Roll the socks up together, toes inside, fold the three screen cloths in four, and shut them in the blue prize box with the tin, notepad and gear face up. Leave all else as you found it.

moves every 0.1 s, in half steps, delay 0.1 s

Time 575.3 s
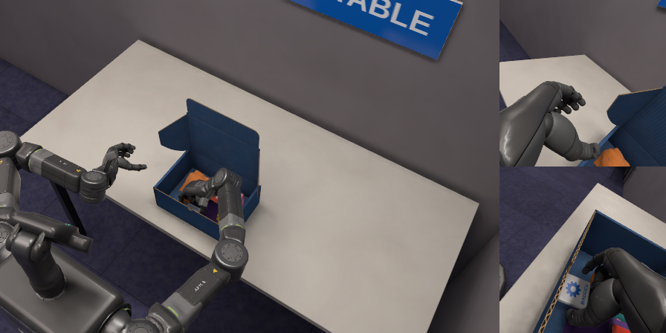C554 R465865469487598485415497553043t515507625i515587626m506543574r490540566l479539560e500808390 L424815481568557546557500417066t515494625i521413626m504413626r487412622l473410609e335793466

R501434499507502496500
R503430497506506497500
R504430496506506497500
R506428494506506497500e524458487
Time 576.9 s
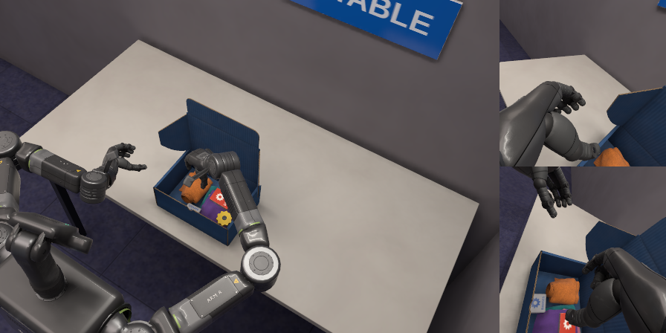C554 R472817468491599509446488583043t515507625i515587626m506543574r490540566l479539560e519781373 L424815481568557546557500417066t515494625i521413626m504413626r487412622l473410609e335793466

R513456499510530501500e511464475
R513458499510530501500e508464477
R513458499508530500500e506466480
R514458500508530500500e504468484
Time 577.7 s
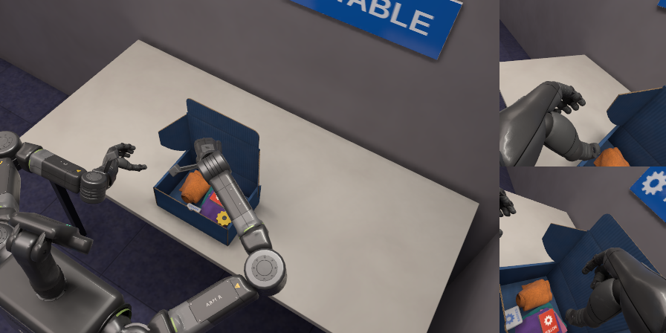C554 R477800470496597525485475596043t515507625i515587626m506543574r490540566l479539560e520768366 L424815481568557546557500418066t515494625i521413626m504413626r487412622l473410609e335793467

R508458506508530500500
R507458507508530500500
R506460508508528500500
R506460508507524499500
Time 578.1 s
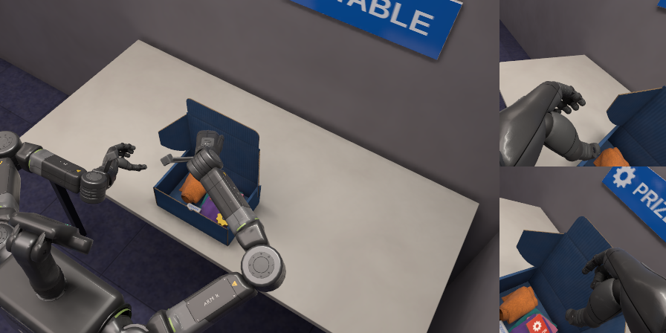C554 R479792472502595531506469595043t515507625i515587626m506543574r490540566l479539560e518763366 L424815481568557546557500418066t515494625i521413626m504413626r487412622l473410609e335793467

R506458511506524497500e479466513
R508458514506524497500
R510458516506524497500
R510460516504524499500
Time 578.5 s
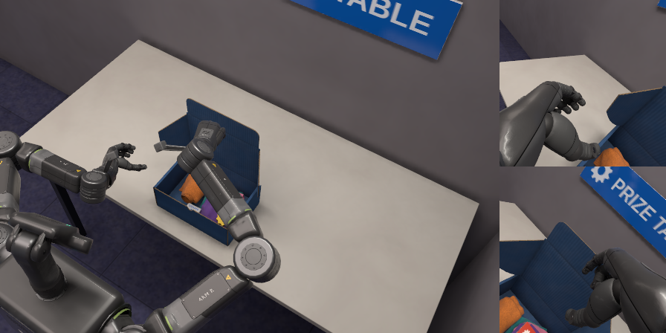C554 R481784475509594534521465591043t515507625i515587626m506543574r490540566l479539560e514757369 L424815481568557546557500418066t515494625i521413626m504413626r487412622l473410609e335793466

R510458518507524499500
R510460521507524499500
R511460523506526497500
R510462521506524497500
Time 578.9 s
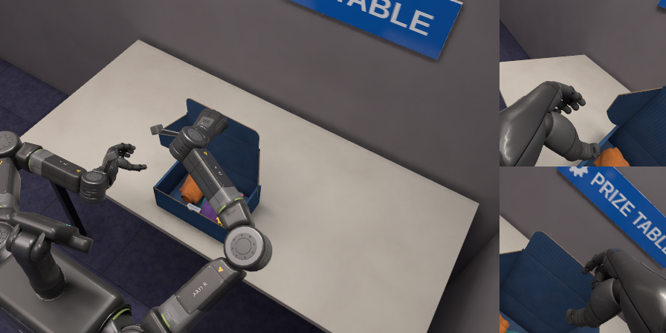C554 R484776480516592535536461585043t515507625i515587626m506543574r490540566l479539560e508753374 L424815481568557546557500418066t515494625i521413626m504413626r487412622l473410609e335793467

R509462523506524497500
R510464521506522497500
R506476514504516499500
hold
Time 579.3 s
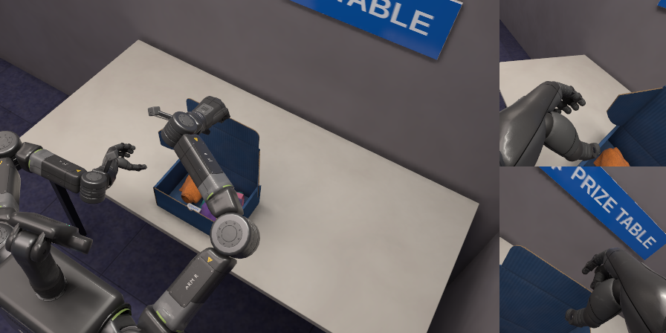C554 R485769485522591536548458577043t515507625i515587626m506543574r490540566l479539560e501749380 L424815481568557546557500418066t515494625i521413626m504413626r487412622l473410609e335793466

hold
hold
hold
hold
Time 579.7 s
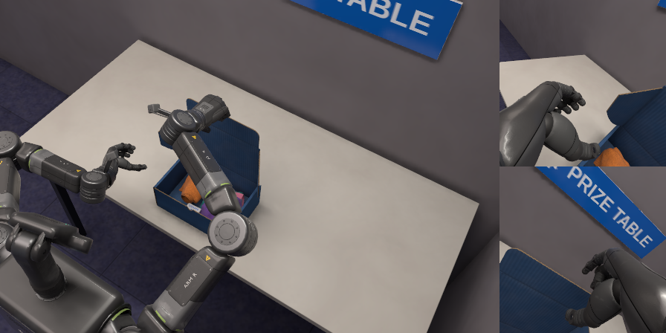C554 R486769485522591536548458577043t515507625i515587626m506543574r490540566l479539560e501749380 L424815481568557546557500417066t515494625i521413626m504413626r487412622l473410609e335793467

Rt500498500i500503500m500500504r500500501
Rt500492500i502509500m499503520r500498512l500499504
Rt500486500i504515500m498525542r498513541l500501525
Rt500484498i505515498m498549543r497542553l497524545
Rt500489498m499557527r497564538l492559538
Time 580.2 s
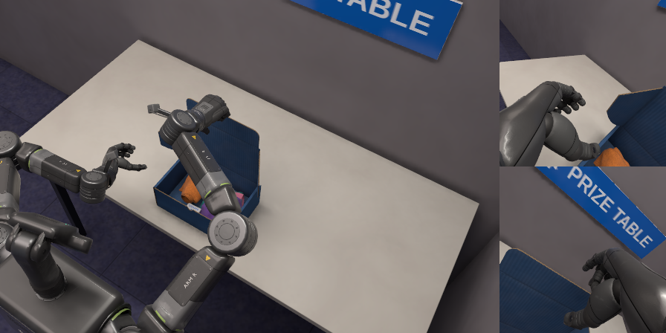C554 R485769485522591536548458577067t515496625i518600626m504556609r489543597l479537577e501749380 L424815481568557546557500418066t515494625i521413626m504413626r487412622l473410609e335793466

Ri502504499m500533509r500547514l493562515
Rm500518501r501523500
Rm500507499r500511498l500514494
Rm500505499
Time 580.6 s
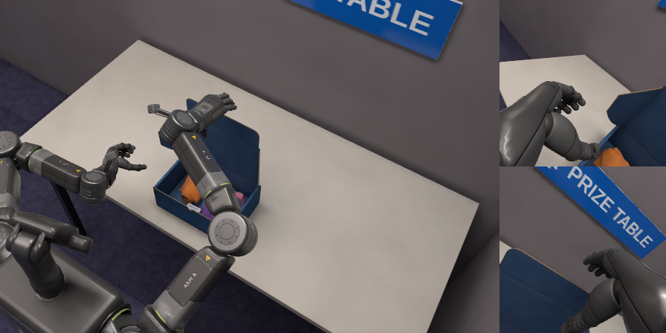C554 R485769485522591536548458577096t515488623i521606624m504603626r488600623l472602604e501749380 L424815481568557546557500418066t515494625i521413626m504413626r487412622l473410609e335793466

Rl500502499
hold
hold
hold
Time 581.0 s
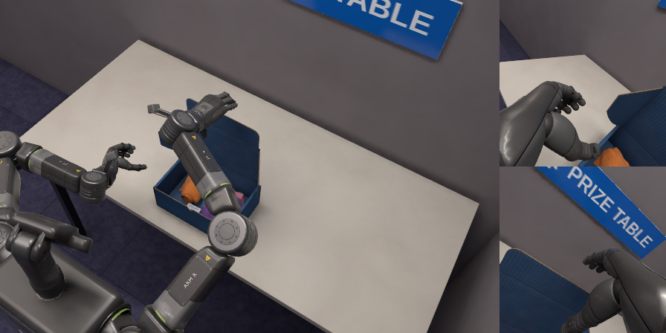C554 R485769485522591536548458577096t515488623i521606624m504606625r487606621l472604602e501749380 L424815481568557546557500418066t515494625i521413626m504413626r487412622l473410609e335793466

hold
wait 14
R507502513t500504501i500496501m500496500r500496500l500497502
R514508528t500508501i500493501m500497500l500498501e486506520
R517514537t500507501i500493501m500495500r500494500l500497502
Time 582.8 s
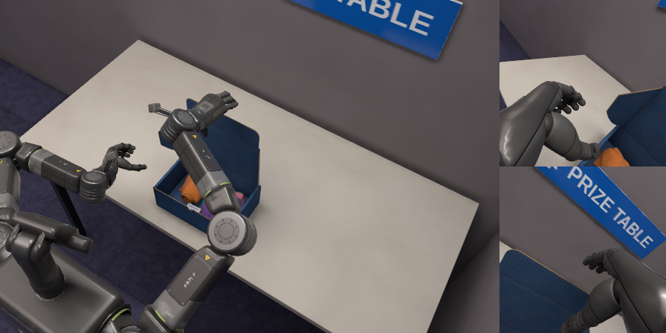C554 R487770488522591536548458577096t515492624i521601625m504604625r487603621l472602604e500750382 L424815481568557546557500418066t515494625i521413626m504413626r487412622l473410609e335793466

R516514535t500507500i500494500m500495500r500494500l500496502
R513516530t500505500i500495500m500495500r500494500l500496502
R513514524t500506500i500495500m500493500r500494500l500495503
R510514518t500506500i500495500r500494500l500494503
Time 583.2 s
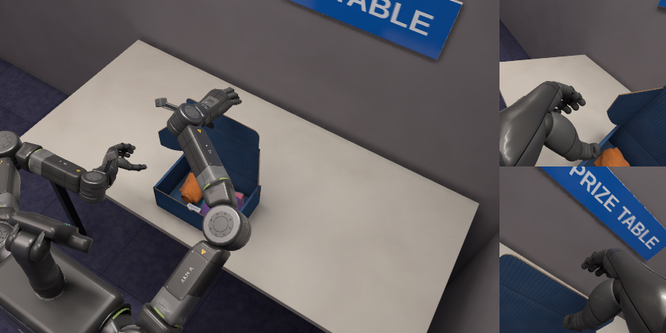C554 R489774495522591536548458577081t515500624i521594625m504597625r487596621l472597606e497753386 L424815481568558546557500418066t515494625i521413626m504413626r487412622l473410609e335793466

R507514513t500507500i500495500m500493500r500494500l500496502
R506518508t500506500i500495500m500495500r500494500l500495502
R506520506t500506500i500495500m500495500r500494500
R506520503i500495500m500495500r500494500l500495501
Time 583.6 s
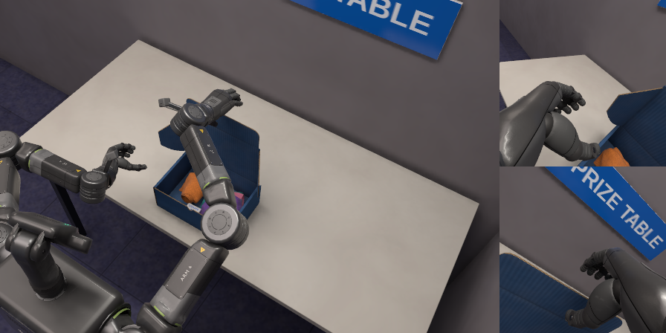C554 R490778498523591536548458577066t515508624i521587625m504590625r487588621l472590609e497756388 L424815481568557546557500417066t515494625i521413626m504413626r487412622l473410609e335793466

R504520501t500505500i500495500m500495500r500494500l500496500
R504520499t500505500i500495500m500495500r500495500l500497500
R503522500i500495500m500495500r500495500l500496500
R501524499t500504500i500495500m500495500r500495500l500495500e501506501
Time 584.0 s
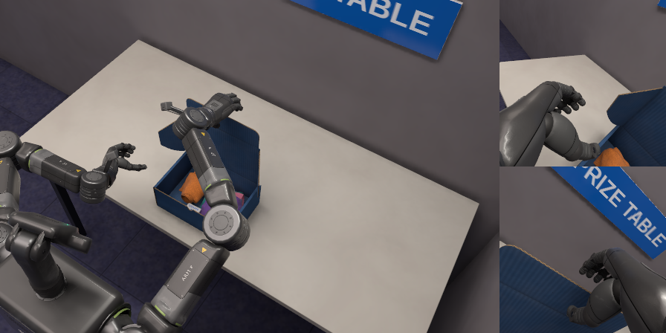C554 R491782499523591536548458577054t515513624i521581625m504583625r487581621l472585609e498758388 L424815481568557546556500417066t515494625i521413626m504413626r487412622l473410609e335793466

R501524499t500504500i500496500m500495500
Rm500495500l500497500
R501502496t500505500i500497500m500499500
Rt500501500i500499500m500498500
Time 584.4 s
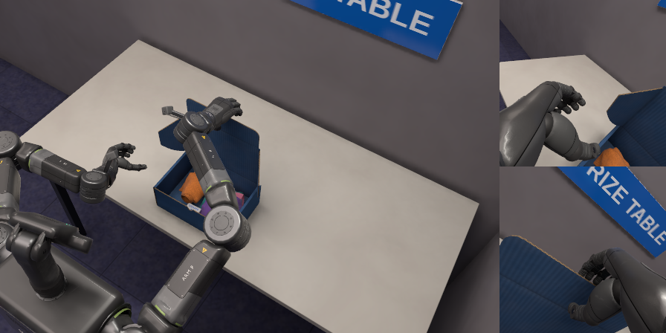C554 R491786499522591536548458577045t515517624i521577625m504578625r487578621l472580609e498759388 L424815481568557546557500418066t515494625i521413626m504413626r487412622l473410609e335793467

Rt500505500i500497500m500498500
R500498497t500498500i500501500m500499500
Rt500504500i500495500m500496500r500495500l500496500
Rm500495500
Ri500495500r500495500l500496500
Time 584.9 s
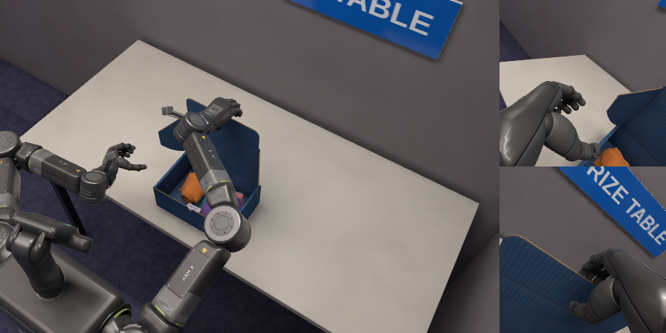C554 R491786499522591536548458577037t515521624i521572625m504574625r487574621l472576610e498759388 L424815481568557546557500418066t515494625i521413626m504413626r487412622l473410609e335793467

Rt500503500i500495500m500495500r500495500l500496500
Rt500503500i500495500m500495500r500496500l500496500
Rt500503500i500495500m500495500r500496500l500495500
Rt500504500i500495500m500495500r500496500l501495500
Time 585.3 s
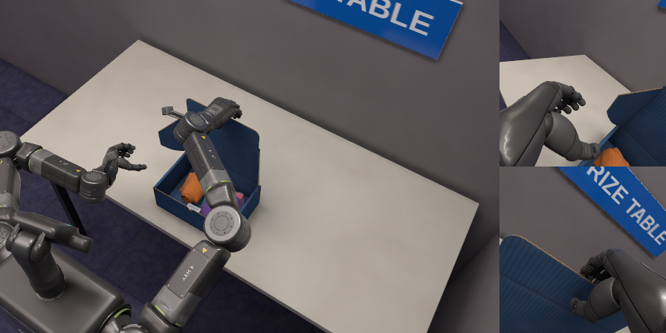C554 R491786499522591536548458577027t515525624i521566625m504568625r487569621l472571610e498759388 L424815481568557546557500418066t515494625i521413626m504413626r487412622l473410609e335793466

Rt500504500i500495500m500495500r500496500l501495500
Rt500504500i500495500m500495500r500496500l500495500
Rt500504500i500495500m500495500r500496500l500495500
Rt500504500i500495500m500495500r500496500l500494500
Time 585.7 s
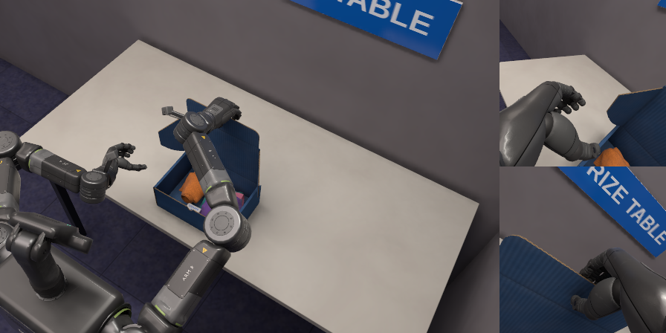C554 R491786499522591536548458577016t515529624i521560625m504561625r487563621l472565610e498759388 L424815481568557546557500418066t515494625i521413626m504413626r487412622l473410609e335793467

Rt500504500i500495500m500495500r500496500l500494500
Rt500504500i500494500m500495500r500496500l500494500
Rt500504500i500494500m500495500r500496500l500494500
Rt500505500i500495500m500495500r500495500l500494500
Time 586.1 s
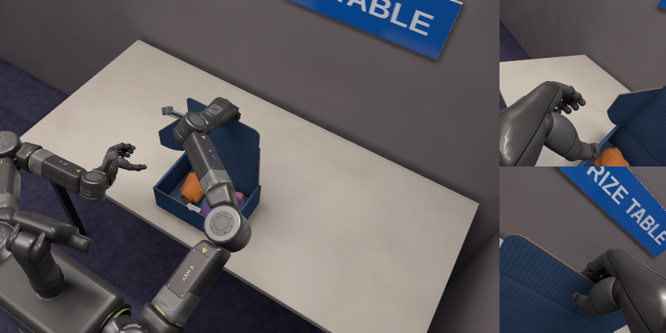C554 R491786499522591536548458577006t516534624i521553626m504555625r487558621l472558610e498759388 L424815481568557546557500418066t515494625i521413626m504413626r487412622l473410609e335793467

Rt500501500i500498500m499500500r500494500l501498499
Rt501511496i500494497m500499498r500491500l501498499
Rt502521492i499489495m500497498l501498499
R501498499500500500500t503527488i499488493m501495497r500496500l500499500
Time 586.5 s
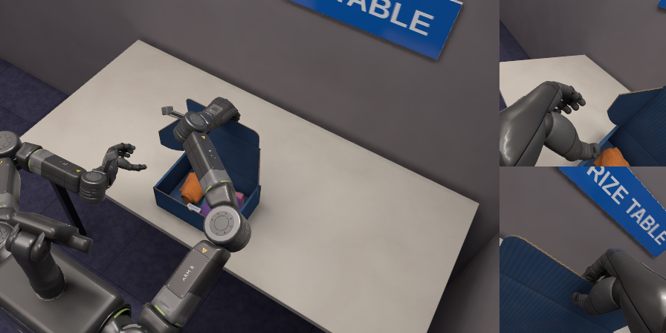C554 R491786499522591536548458577002t515534624i521549625m504552624r487550622l473554609e498759388 L424815481568557546557500418066t515494625i521413626m504413626r487412622l473410609e335793466

Ri499491495r501497498
Rt503527489i499490495m500496499r501495498l500499500
Rt503524491r501494497
Ri500488495m500495498l501497499
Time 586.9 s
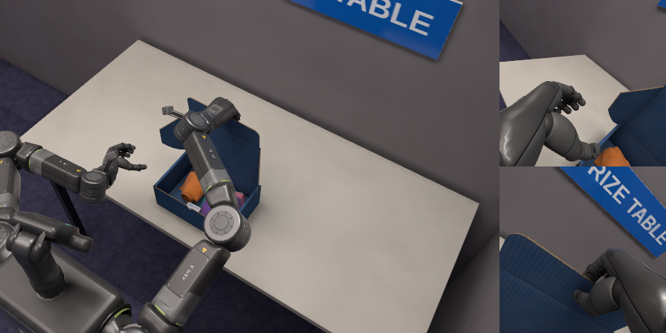C554 R491786499522591535548458577000t515537624i519550625m504551624r487550622l472555609e498759388 L424815481568557546557500417066t515494625i521413626m504413626r487412622l473410609e335793467

hold
hold
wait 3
R500496494
R497498489507500496500
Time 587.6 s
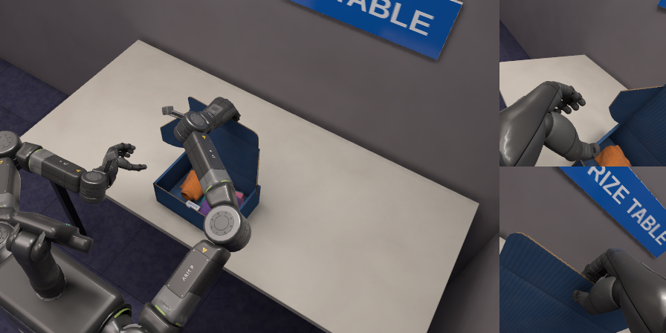C554 R491786499522591535548458577000t516537624i523550625m504550624r487550622l473553609e498759388 L424815481568557546557500418066t515494625i521413626m504413626r487412622l473410609e335793467

R491498483514500492500
R489500480518502490500
R489500480518502490500
R489502480517500489500
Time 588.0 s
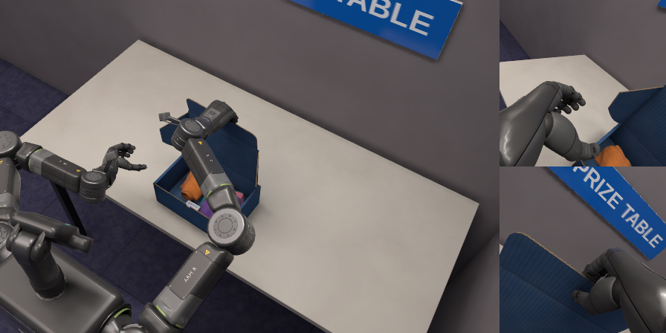C554 R490786497527586543545449573000t516536624i523550625m504550624r487550622l473554609e501759385 L424815481568557546557500417066t515494625i521413626m504413626r487412622l473410609e335793466

R490502482517500489500
R490502482518500490500e508498492
R489502480518500490500e507498493
R490502479518502490500e507504496
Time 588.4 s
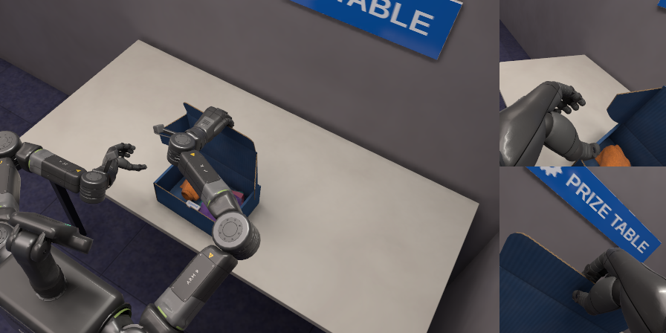C554 R488787494533578553541438567000t516536624i523550625m504550624r487550622l473554609e504759383 L424815481568557546556500417066t515494625i521413626m504413626r487412622l473410609e335793466

R489504480518502490500
R490506482517500489500
R490506482517500489500
R490504482518500490500
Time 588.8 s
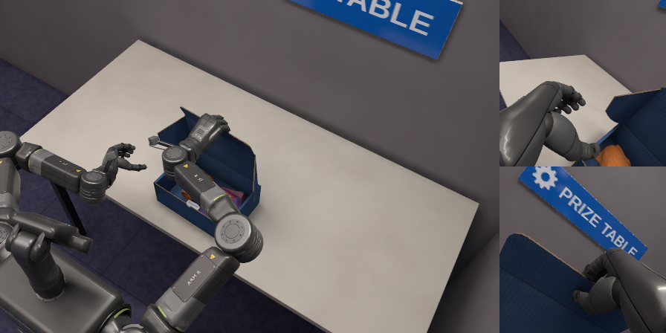C554 R485788491539569561536428559000t516536624i523550625m504550624r487549622l473554609e505761383 L424815481568557546557500418066t515494625i521413626m504413626r487412622l473410609e335793466

R490506482518500490500
R490508482518502490500
R490508482518502490500
R490510484518500490500
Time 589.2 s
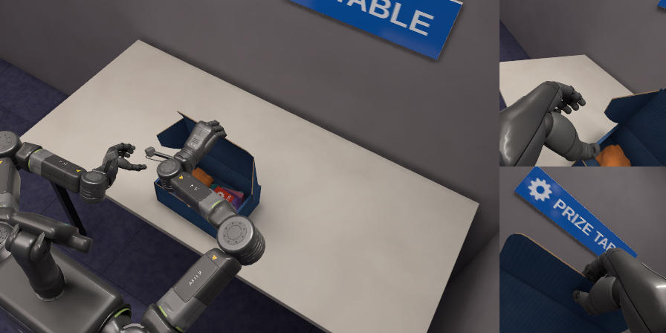C554 R483789487543559568531419550000t516536624i523550625m504550624r487550622l473554609e506764383 L424815481568557546557500418066t515494625i521413626m504413626r487412622l473410609e335793466

R492510486518500490500e497514508
R492512486516500490500e494508508
R493512487514500492500e499514507
R494512489514500492500t502524490i497487494m500495497r502494497e497516508
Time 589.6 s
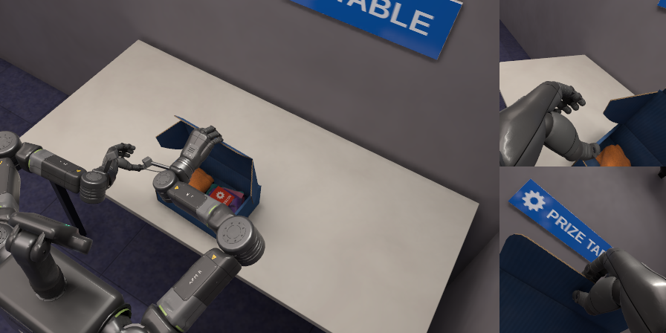C554 R482791485547548574525412541000t516536624i523550625m504550624r487550622l473554609e506766384 L424815481568557546557500418066t515494625i521413626m504413626r487412622l473410609e335793467

R494514489516500493500
R493516487513500493500
R492516489513500493500
R493518490513500493500i495486493r501495497
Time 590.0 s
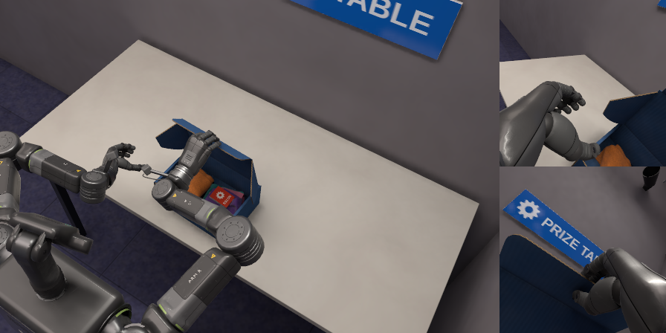C554 R480792483549539578520408533000t516537624i524549625m504550623r488550622l473554609e505769386 L424815481568557546557500417066t515494625i521413626m504413626r487412622l473410609e335794467

R493518490513500493500
R496514493
hold
hold
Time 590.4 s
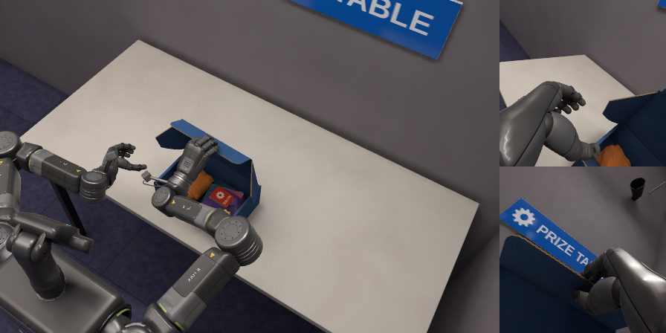C554 R480794482551531581516405526000t516537624i524550625m504550623r488550621l473553609e505772387 L424815481568557546557500417066t515494625i521413626m504413626r487412622l473410609e335794467

R499512496506500497500
R497518494513500493500e500534508
R497524494516500490500e499542510
R499524496516500490500m501494497r500496498l501499500e500546508
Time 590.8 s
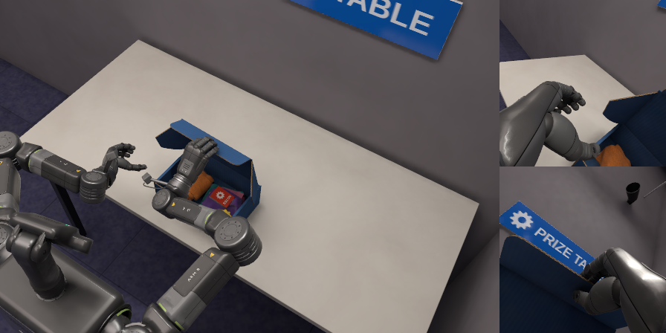C554 R479795482552524582512403520000t516537624i523550625m504550623r488550621l473553609e505776389 L424815481568557546557500418066t515494625i521413626m504413626r487412622l473410609e335793467

R499522499516500490500e497544508
R500524500514500492500e497546508
R501520501513500493500t503523491r501495498l499500500e497540506
R503524503511500494500e496538504
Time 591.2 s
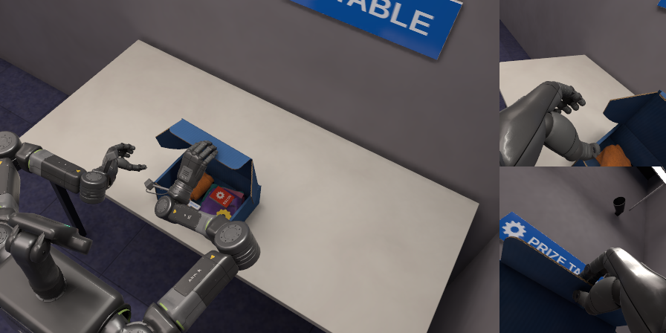C554 R479798481553511584506401509000t516537624i523550625m505550623r487550621l474552609e504785390 L424815481568557546557500418066t515494625i521413626m504413626r487412622l473410609e335794467

R504520504510500493500e496534504
R506520506510500493500e496534504
R506522506510500493500e494536503
R506518508510498493500e494534503
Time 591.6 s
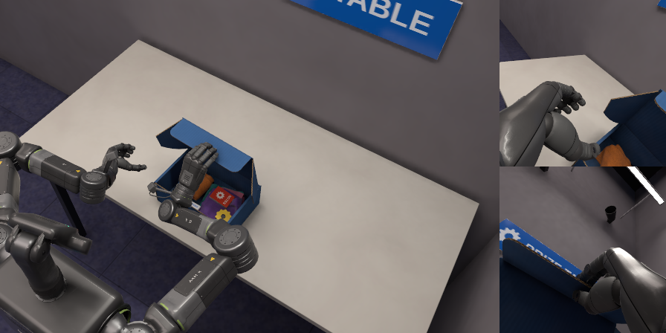C554 R480801482553501585500400501000t516537624i523549625m505550623r488550621l473552609e503791391 L424815481568557546557500418066t515494625i521413626m504413626r487412622l473410609e335793466

R504518507508498494500e493534501
R504520507507500496500e494536500
R504516507507500496500e493532501
R506518508507500496500e493532501
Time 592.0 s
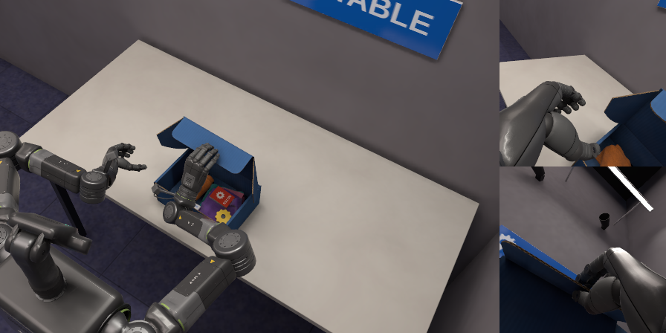C554 R480803483553492584496400493000t516537624i523549625m505550623r488550621l473553609e502797391 L424815481568557546557500418066t515494625i521413626m504413626r487412622l473410609e335793466

R506516508507500496500t504524490e493530501
R506518508504500496500e492528503
R506514506e496520499
Re499510499
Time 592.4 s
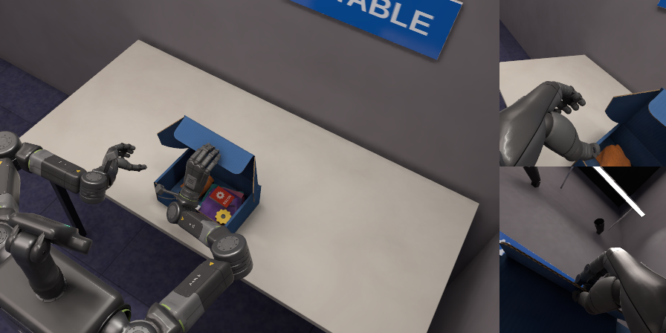C554 R481805484553485584492401488000t516537624i523549625m505550623r488550621l473553609e501802391 L424815481568557546557500417066t515494625i521413626m504413626r487412622l473410609e335793467

R501508501499500501500
hold
hold
R501506501494498503500t502513496i497492497m500497499r501498499
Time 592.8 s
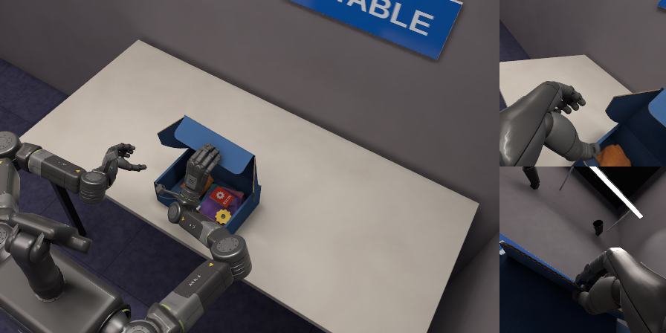C554 R481805484553484584492401487000t516537624i523549625m505550623r488550621l473553609e501802391 L424815481568557546557500418066t515494625i521413626m504413626r487412622l473410609e335793466

R501502501t500501500i500499500m500499500r500499500e507506493
R501498501494500503500t500499500i501501500m500501500r500501500l500501500e508512489
R503498500t500501500i501499500m500500499r500499500l500501500e506510492
R501496499496500504500t500500499i500500499m500500499r500500499l500501500e506502494
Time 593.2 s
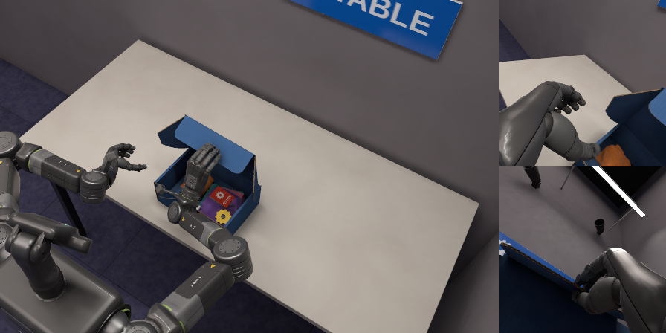C554 R481804485552487584493401489001t516535625i524552626m505552624r488551622l473553609e502804389 L424815481568557546556500417066t515494625i521413626m504413626r487412622l473410609e335793466

R501494499i499498499
R501494499494500503500t500494499i500506498m500505500r500508500l500506500
R501494499t500497500i499507499m500505501r500506500l500507500
R501494499496500501500t500493500i498514498m500511501r500511500l499510500
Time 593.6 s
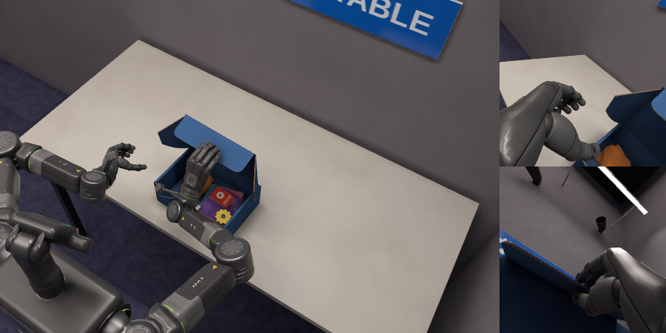C554 R481803485552490585495401491008t516533624i524555625m505556624r487556621l473557609e503803389 L424815481568557546557500418066t515494625i521413626m504413626r487412622l473410609e335793466

R501492499497502503500t500497500m500508501r500509499
R501492499497502503500t499493500i497512499m500513500r501510499l500509500
R501490499497500503500t499496500i499504501r501509499l499506500
R503490497496500501500t500491500i499505502m500509500r500508500l499508500
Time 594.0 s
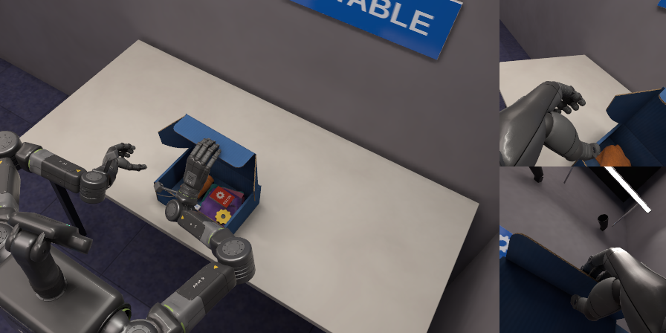C554 R481802485553492585496400493028t515527624i521570623m504569625r488568621l473569609e504802389 L424815481568557546557500418066t515494625i521413626m504413626r487412622l473410609e335793466

R501490496496500501500t500495500i500502501m500502500r499503501l500508500
R500490497497500503500t500491501i500507501m500505501r499506501l501510499
R500488497497500503500t500497500i500503500m500501500r500502501l501508500
R500488497497500503500t500493500i500507500m500506500r500507500l502508499
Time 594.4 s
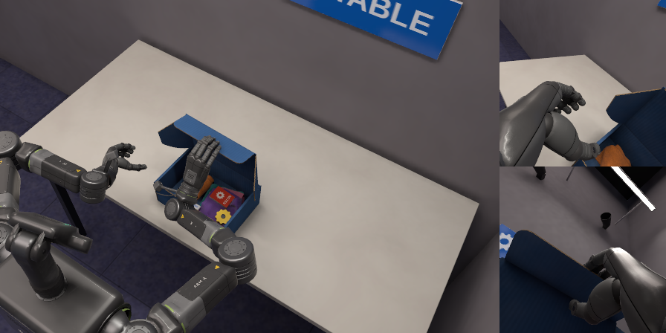C554 R481800485553495585497400496042t515518625i521575625m504576625r487576621l473580609e505800388 L424815481568557546557500418066t515494625i521413626m504413626r487412622l473410609e335793466

R501490496497500503500t500499500i500502500m500501500r500501500l500504500
R501490496497500503500t500494500i500506500m500506500r500506500l499503500
R501488496496500501500t500498500i500502500m500502500r500502500l499498501
R500488497496500501500t500493500i500507500m500507500r500507500l500503501
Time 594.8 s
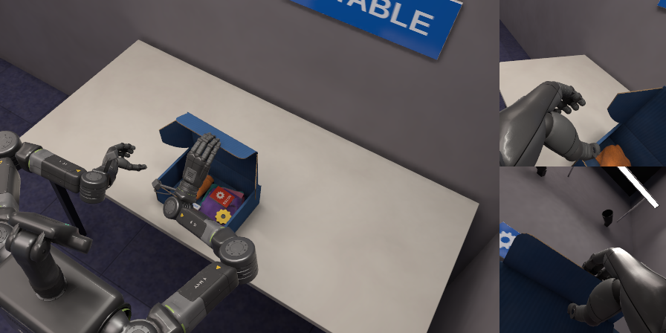C554 R481799485553499585499400499052t515514624i521581625m504580625r487581622l473586609e506799387 L424815481568557546556500417066t515494625i521413626m504413626r487412622l473410609e335793466

R500490497497500503500t500498500i500501500m500502500r500502500l500500501
R500492497497500503500t500493500i500506500m500506500r500506500l500505499
R500492497497500503500t500497500i500502500m500502500r500502500l500501500
R500492497497500503500t500493500i500507500m500507500r500507500l500506498
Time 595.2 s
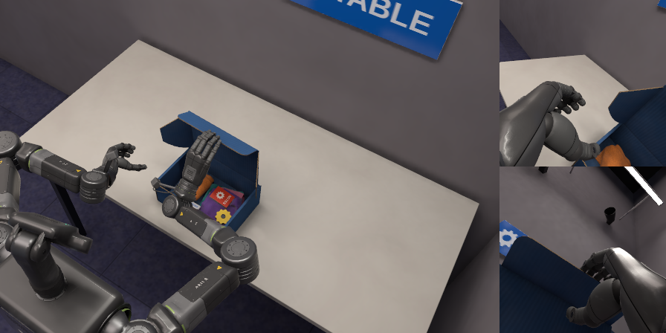C554 R481797485553502585501400502063t515508624i521586625m504586625r487586622l473589609e506798387 L424815481568557546557500417066t515494625i521413626m504413626r487412622l473410609e335793466

R501494496497502503500t500494500
R500496489494506503500i500504500
R497496477492510506500e503490500
R491496460490512507500
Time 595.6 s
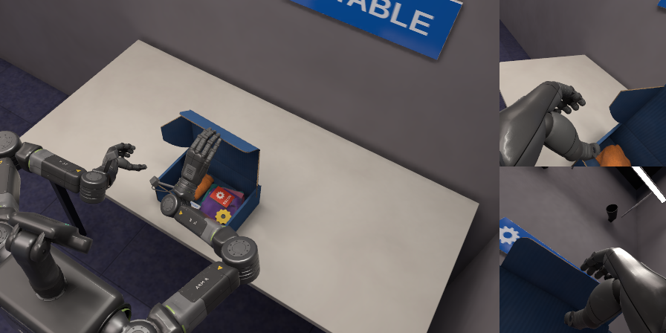C554 R481797484555506583503400505075t515502625i521591625m504591625r487592622l473591609e507797387 L424815481568557546557500418066t515494625i521413626m504413626r487412622l473410609e335793466

R490498448489512508500
R489498438489514508500
R490498439490514507500e507496493
R491498460
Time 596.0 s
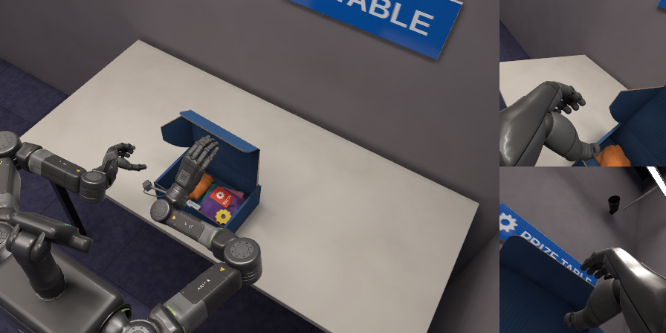C554 R479797473562516577510401512075t515501624i521591625m504591625r487592622l473591609e509797385 L424815481568557546556500417066t515494625i521413626m504413626r487412622l473410609e335793467

hold
hold
R501498499
hold
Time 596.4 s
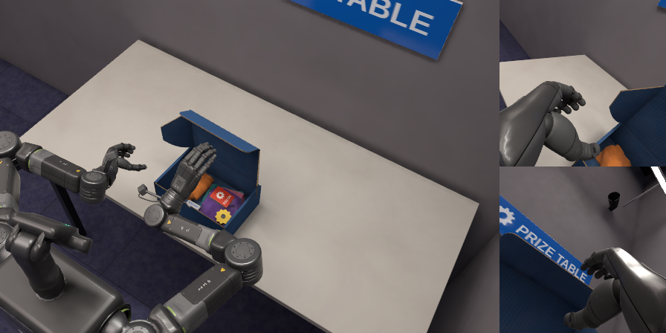C554 R479797470563517576511402514075t515501624i521591625m504591625r487592622l473591609e509796385 L424815481568557546557500418066t515494625i521413626m504413626r487412622l473410609e335793466

R504498487501500507500t500502500i500499500m500499500r500499500l499502499 L500496500501500499500t500499500m500501500r500501500l500501500
R513498473506498517500t501508500i500496500m500498500e514534477 L500494506503504497500t501493500i500503500m500502500
R521500462509496525500t501500500i500499500m500499500r500498500l499501500e523550463 L500492511503506497500t501500500i500500499m500501500l500501500
R524502459509496528500t500505500i500497500m500497500e523554460 L499492513503506497500t500495500i500503500m500502500
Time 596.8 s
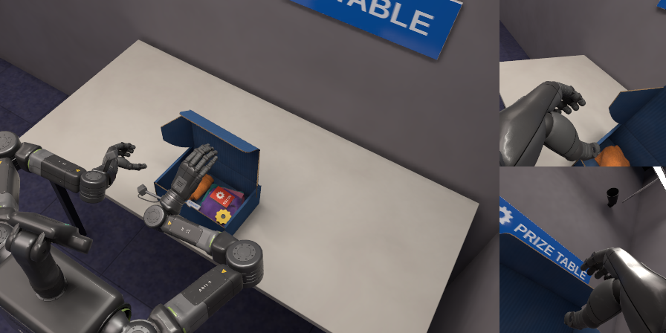C554 R480797467561521576519402512069t515506625i521589625m504590625r487591622l473589609e511802381 L424814482569556546555500417062t515490625i521414626m504414626r487413622l473411609e333793466

R525502460509496528500t500499500i500499500m500498500r500498500l499501500e520542463 L500492514501506496500t500502500i500501500m500501500r500501500l500501500
R525502463509496528500t500505500i500497500m500499500e518532465 L500492514503506494500
R524500465507496527500t500501500i500499500m500498500r500498500l500498500e517520466 L500492514503504494500t500501500m500501500r500502500l500501500
R524502465507496527500t500505500i500497500r500498500e517516466 L499494513503506497500
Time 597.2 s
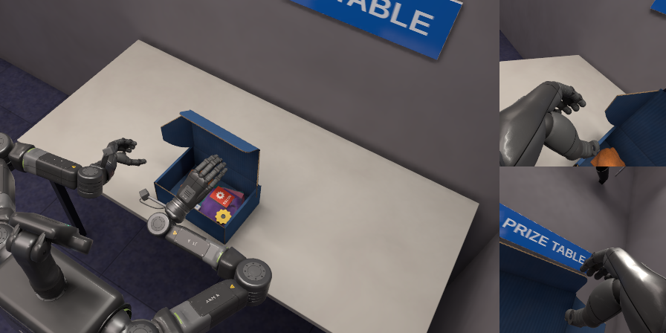C554 R485798459553528580538408507065t515507625i521587625m504588625r487589622l472590609e516809373 L424813485573553543552500414061t515491625i521415625m504415626r487414622l473412609e328793464

R525502466509496528500t499500500i500499500l500499500e516514467 L499494516503506497500t500499500i500501500l500501500
R527502467509498528500t500503500i500498500r500498500e516514467 L499492516503506494500t500493499i500504500m500502499r500501500
R525502469509498528500t500508500i500495500m500497500r500497500l500498500e516510467 L499492516503506494500t500500499i500501500m500501500r500501500l500501500
R524502470509496528500t500501500i500499500m500499500 L500492514504506496500t500495500i500504500m500503500
